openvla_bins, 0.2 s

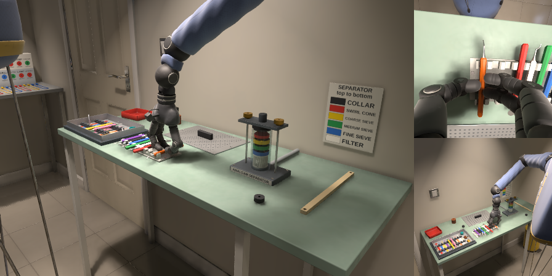R -146 46 1105, -8 92 38, -71 -31 63, 4, tips 0 -16 158, 15 11 160, -15 11 160. Base. Camera 1267, 0 -95 -32

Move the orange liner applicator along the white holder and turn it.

128 129 128 103 136 103 0 128 128 128 128 128 128 128 128 128 128 128 128
